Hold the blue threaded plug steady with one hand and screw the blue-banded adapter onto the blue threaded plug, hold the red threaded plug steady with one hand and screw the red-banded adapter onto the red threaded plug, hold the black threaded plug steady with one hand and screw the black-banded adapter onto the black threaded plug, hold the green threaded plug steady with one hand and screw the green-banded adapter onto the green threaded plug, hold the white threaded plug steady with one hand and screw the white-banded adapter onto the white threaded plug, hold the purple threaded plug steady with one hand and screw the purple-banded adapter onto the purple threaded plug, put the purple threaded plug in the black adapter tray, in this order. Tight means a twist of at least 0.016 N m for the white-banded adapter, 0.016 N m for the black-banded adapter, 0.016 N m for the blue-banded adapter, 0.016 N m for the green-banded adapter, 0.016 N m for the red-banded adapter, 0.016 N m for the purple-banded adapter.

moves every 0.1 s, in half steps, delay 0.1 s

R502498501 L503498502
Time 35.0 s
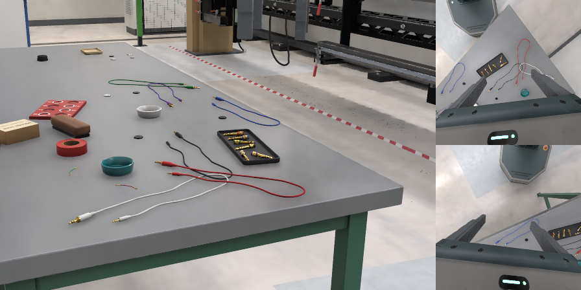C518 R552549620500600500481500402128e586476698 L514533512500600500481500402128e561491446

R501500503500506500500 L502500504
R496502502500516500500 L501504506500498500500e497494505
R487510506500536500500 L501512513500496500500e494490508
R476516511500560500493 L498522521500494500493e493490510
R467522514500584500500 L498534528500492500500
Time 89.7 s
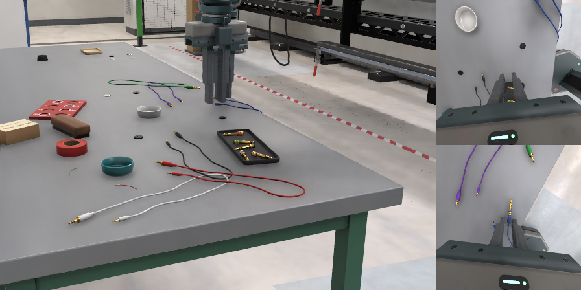C518 R504591635499600501577500564020e571492680 L499579571500600500589500546020e538501495

R524450478500458500500
R534456467501432498500
R540462462501410498500
R545472458501396498500
R548480457501388498500e502492501
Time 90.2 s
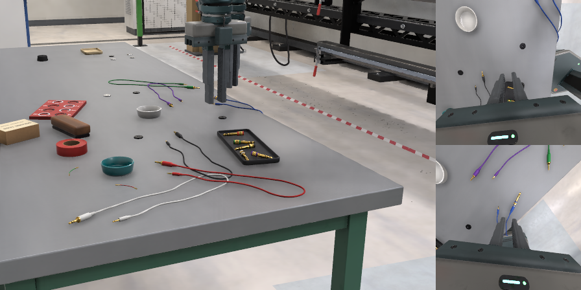C518 R510583629499600501538499592020e572487681 L499579571500600500589500546020e538501495

R547484454499384497500e499494497
R548486453499384497500
R548490453499384497500
R548492453500384500500
R548494453498384499500
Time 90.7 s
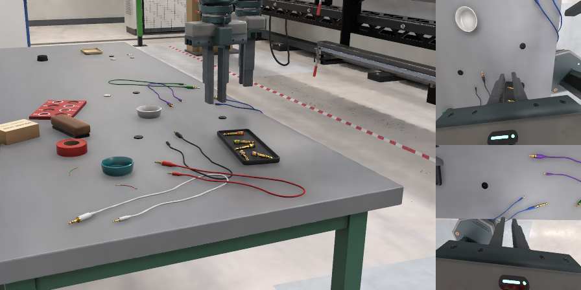C518 R520580620500600501456499590020e573486681 L499579571500600500589500546020e538501495

R551496452498384499497
R550496454499384497500e493504488
R551496452501384498500e491504484
R548496453500384500500e491500482
R548498453500384500500
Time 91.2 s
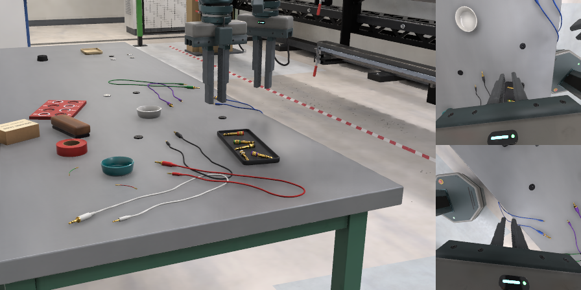C518 R530580610500600501404499526017e572486680 L499579571500600500589500546020e538501495

R548498453498384499500
R550496454499384497500
R550496454501384498500
R548496453500386500500e488504478
R546498456500394500500e488502475
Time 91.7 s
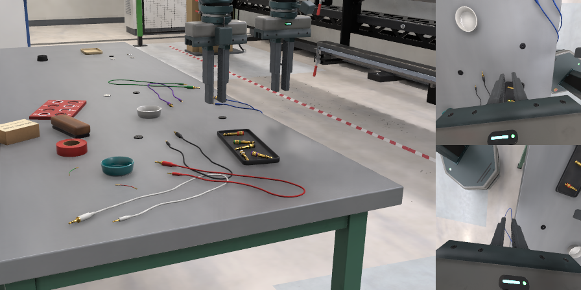C518 R540579600500600500416500445017e570487676 L499579571500600500589500546020e538501495

R541498460498406499500
R532498471498430499500
R522498481500452500500
R511498491500474500500
hold
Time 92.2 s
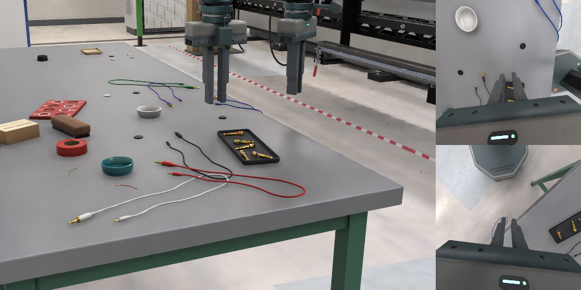C518 R546579594500600500453500412017e568487673 L499579571500600500589500546020e538501495

hold
hold
B500500501
B503497507
B510491518
R502498501 B517483533
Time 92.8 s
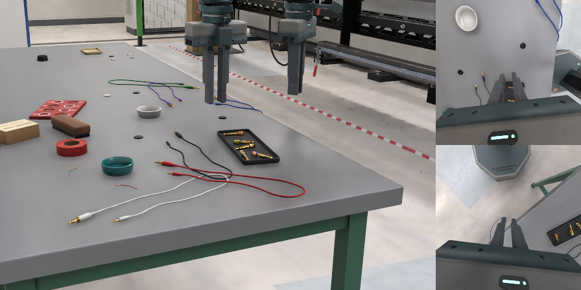C518 R546579594500600500455500411017e567487672 L499579570500600500589500546020e538501495

B524477546
B530472557
B536468566
B539464574
B542463579
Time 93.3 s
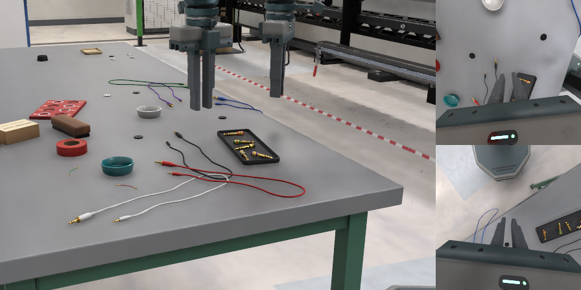C518 R531579584500600500473500404017e532487664 L489579552500600500578500563020e543501485

B543462581
B542463579
B540464575
B537467569
B532471561
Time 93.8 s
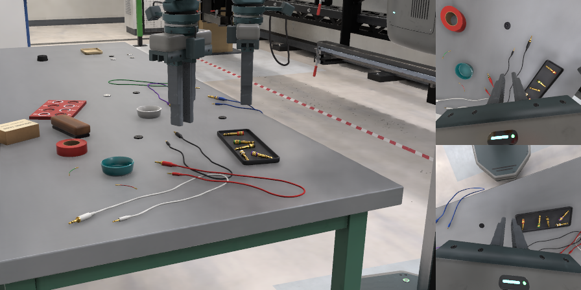C518 R513579566500600500500500400017e493487644 L482579524500600500558500582020e552501474

B526476550
B519482537
L504496501500500500500 B512489523
B504495510
hold
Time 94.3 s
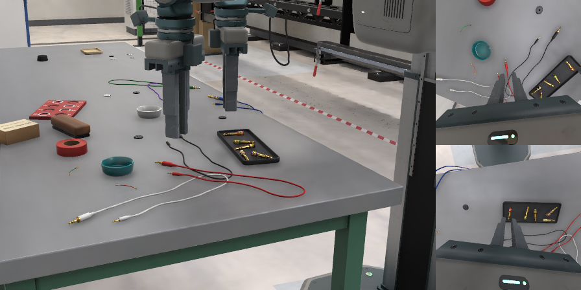C518 R506579556500600500514500401017e479487632 L481579509500600500546500589020e557501470

hold
hold
hold
hold
hold
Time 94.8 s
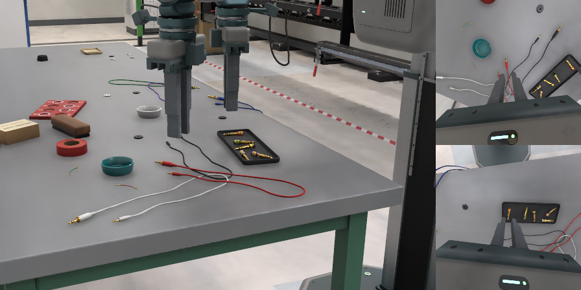C518 R506579555500600500514500401017e479487632 L482579509500600500546500589020e557501470

hold
hold
hold
hold
R502504501500500500497 L499504502
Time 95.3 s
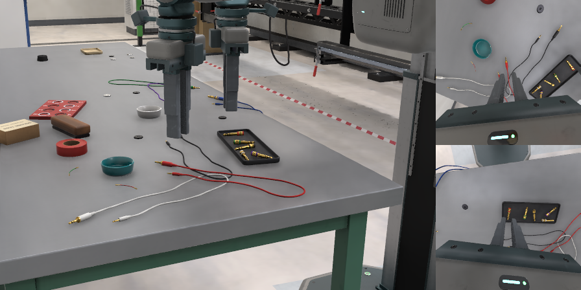C518 R506579555500600500514500401017e479487632 L482579509500600500546500589020e557501470

R503510502 L498510503
R504522501 L492522504
R504532501 L488532507500502500500
R504542501500502500500 L486546507
R505550503 L484552509
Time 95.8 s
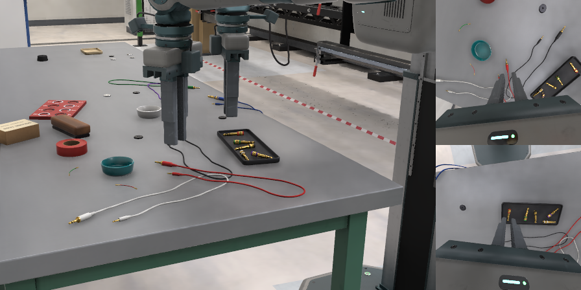C518 R507583555500600500515500401014e479489631 L480583509501600500546500589020e556503471

R505550503 L488554507499502502500
R503546502 L494550506
R502534501 L499536502
R502522501 L501524503
R502510501 L502512501
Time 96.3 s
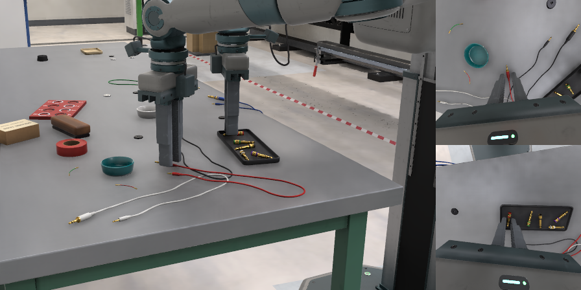C518 R507593555500600500514500401014e478497630 L478594510500600500547500588020e554509474

hold
R502500501500502500500
hold
hold
hold
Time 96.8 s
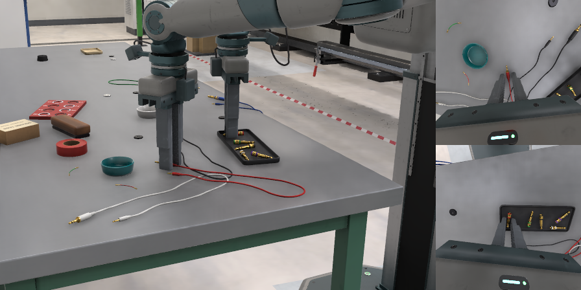C518 R507594555500600500513500401014e478497630 L478595510500600500547500588020e554510474

hold
R502498501500500500487 L502498501500500500480
hold
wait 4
R502488501 L502492501
R500474500 L502486501
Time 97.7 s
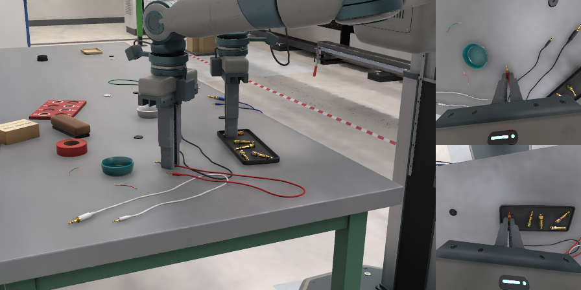C518 R507594555500600500513500401005e478497630 L478595510500600500547500588008e554510474

R491450492499500502500 L503472502
R479430481497504505500 L506462502503502499500
R459416461493512514500e508442488 L510450499511504498500
R442416442486522524500e513436477 L517446497522508495500
R429422426476536539500 L523444494535512494500
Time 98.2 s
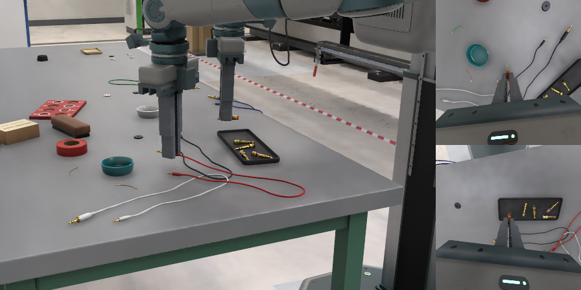C518 R501580550494600497507497400005e480488629 L479587510501600505549495587008e556507472

R420430418467546550500 L532446492548516493500
R417438416455554557500 L538448489555518493500
R416442413450554558500 L541452489559518494500
R419446408446550553500 L544454488559518494500
R427450404447542547500 L545458489558518495500
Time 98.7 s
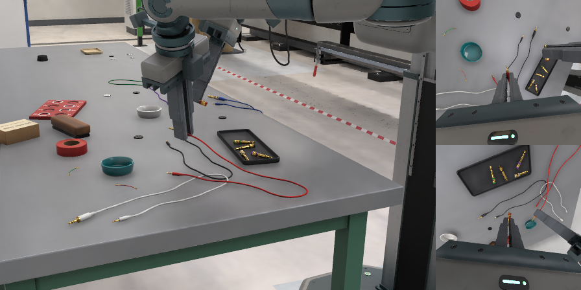C518 R486568534458589480480470407005e483480622 L485578508507593537557466575008e563509465

R450464405457530536500 L543462490554516498500
R476478412469520525500 L539468492549514499500
R503492435483510515500 L530474494539510499500
R516502458 L523482498526506500500
R517506482 L513490502
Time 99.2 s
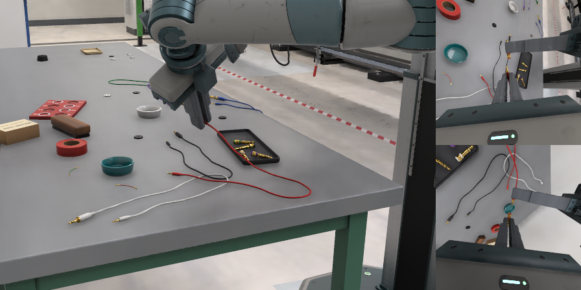C518 R479563515437572470473444422005e488484609 L493571505513574566563442552008e570517461

hold
hold
L501498503501500498500
hold
hold
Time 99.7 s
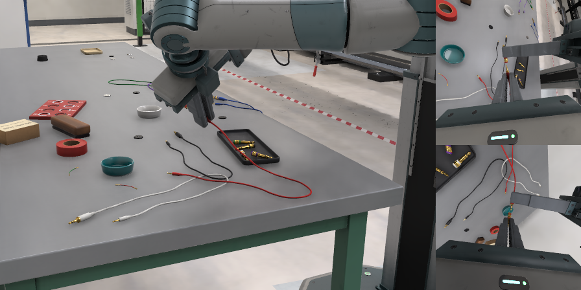C518 R480564514436571469474443422005e489485606 L494570505513571569564440549008e571518461

L503498502
hold
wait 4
L501498506
R499498504
hold
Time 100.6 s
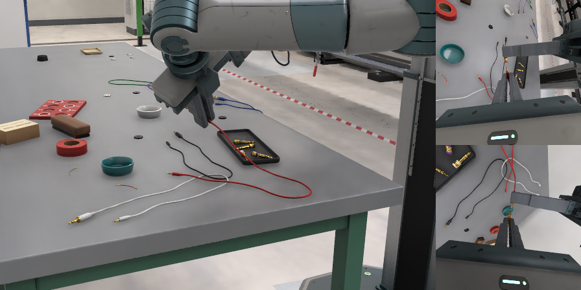C518 R480564514436571470474443422005e489485606 L494570505514571569563440549008e571519461

hold
hold
hold
R503498499498500499500
R507500497499500497500
R509502494
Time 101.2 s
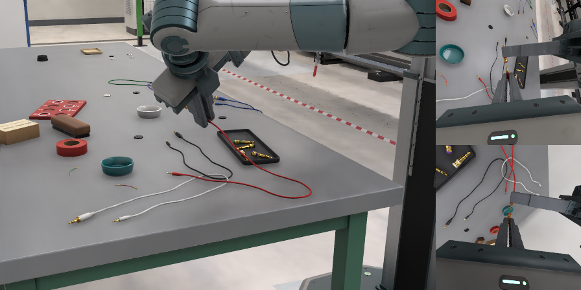C518 R480564514437571469474443422005e489485606 L494570505514571569564440549008e571519461

R512504493
R514504493
R516504494
R517504492
R516504494
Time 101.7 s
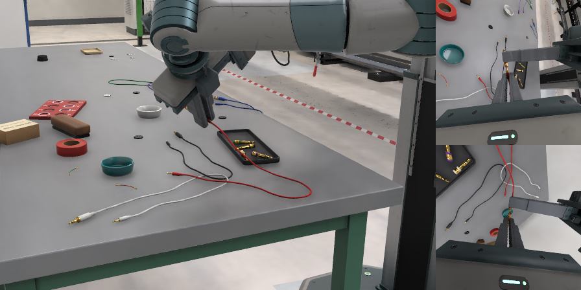C518 R483565512437572470473443422005e490486603 L494571505514571569563440549008e571519461

R513504494
hold
R504500501
R502498501500498500500
hold
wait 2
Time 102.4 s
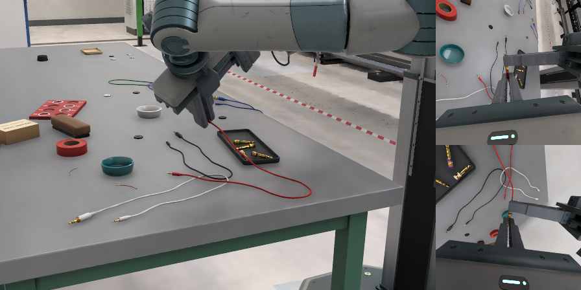C518 R484566510437572469473443422005e491487602 L494571505513571569563440549008e571519461

hold
hold
R503498502500500500517
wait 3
R501498503496496495500
R501498503493488486500
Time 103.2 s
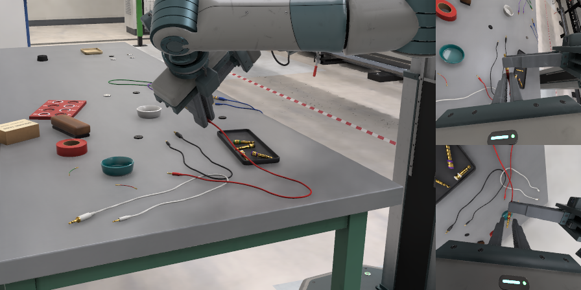C518 R485566510437572469473443422022e490487602 L494570505514571569564440549008e570519461

R503500502488476468500
R506502502484462448500
R507500500477452437500
R508498498475450433500
R508496498472450434500
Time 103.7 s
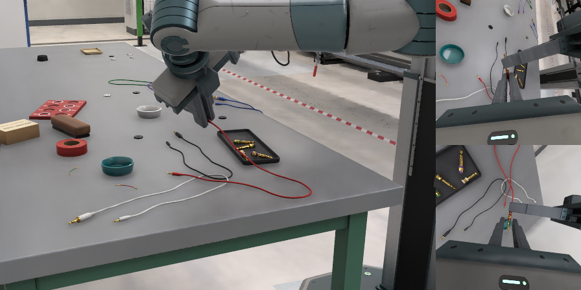C518 R486567510469582452473444421022e480492624 L494570506514571569564440549008e571519461

R508494496473454439500
R506494494473456444500e487606563
R507494493472456448500e501650534
R508498496469450449500e519684508
R508500498465444448500e535678473
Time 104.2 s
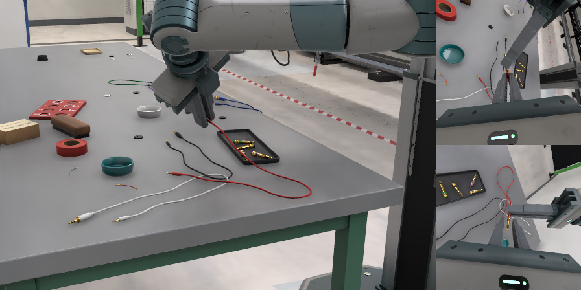C518 R487567509517576438475442422022e477507636 L494571505513571569564440549008e571519461

R509500501463444454500
R511498498464446464500
R513498499466450472500
R513498499467452481494
R509498501468458491500
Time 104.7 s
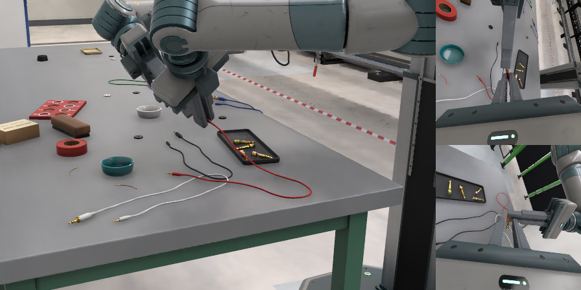C518 R488567508565547440486430430020e486534622 L494571506514571569564440549008e571519461

R509498501472468498500
R508498503482480502500
hold
hold
hold
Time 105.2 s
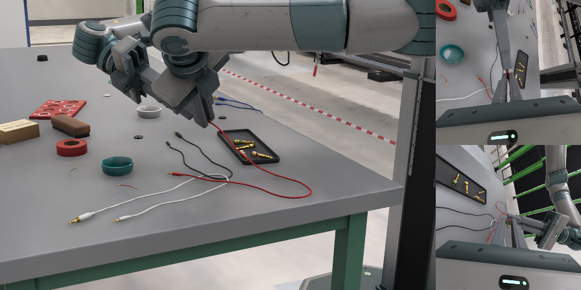C518 R489567508576536447496420440016e491534611 L494570505514571569564440549008e571519461

hold
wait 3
R504498505
hold
R504498505
hold
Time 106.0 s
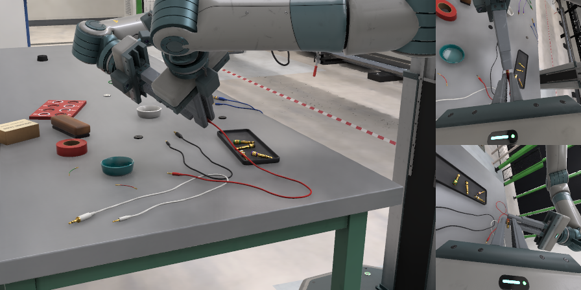C518 R489567508576537447496420440016e490534611 L494571505514571569564440549008e571519461

hold
R503496502500500500492
hold
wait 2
R504496505504502498500
R504498505532516478500
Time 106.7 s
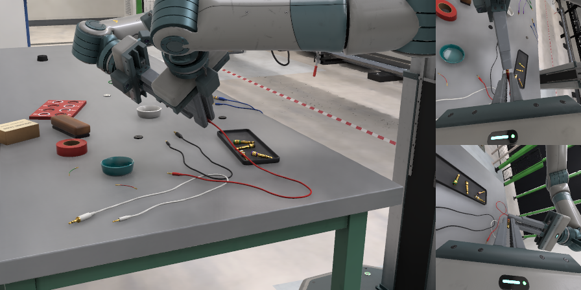C518 R489567508576537447496420439008e491534611 L494570505513571569564440549008e571519461

R504498505565534452500
R502498504593546432500
R502496504603552424500
R503496502607552422500
R503496502607552422500
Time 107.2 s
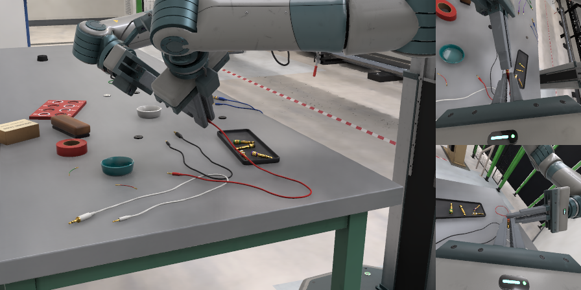C518 R489567508576537447460461417008e490533612 L494571505514571569564440549008e571519461

R504496505607552422500
R504496505607552422500
R504498505608552423500
R504498505610552421500
R504498505610552421500
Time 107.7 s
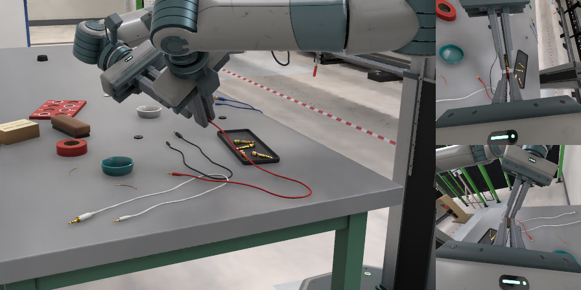C518 R489567508576537447437561452008e489530612 L494570506514571569564440548008e571519461

R504496505607554422500
R504496505607554422500e494480494
R504496505607552422500
R504496505607552422500
R505496503608552423500
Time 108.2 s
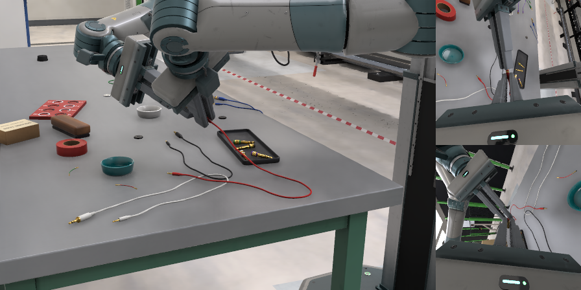C518 R489567508576537446475593528008e487527613 L494570506514571569564440548008e571519461

R505496503608552423500
R504496505608552420500
R504496505608552420500
R504496505608552420500
R504496505607552422500
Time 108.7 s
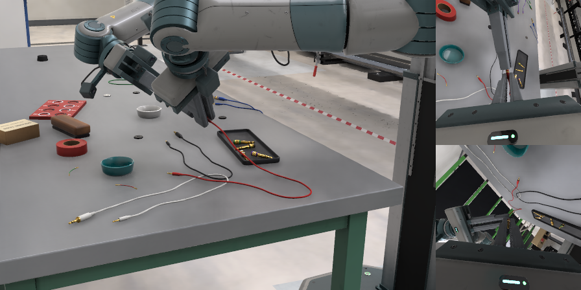C518 R489567508576537446544531584008e487522612 L494570506514571569564440548008e571519461

R505496503607552422500
R505496503607552422500
R504496505607552422500
R504496505607552422500
R504496505608552420500
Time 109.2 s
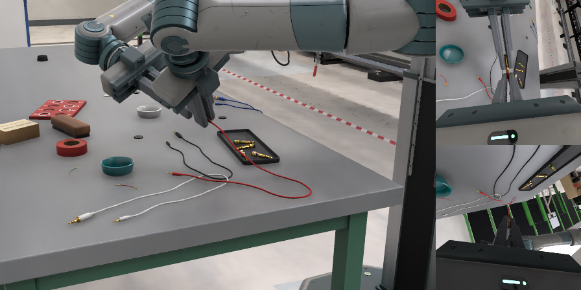C518 R489567508576537446565448556008e486520612 L494570505514571569564440549008e571519461

R504496505608552420500
R502496504603550424500
R502496504575536444500
R502496504542520470500
R504496505515506488500
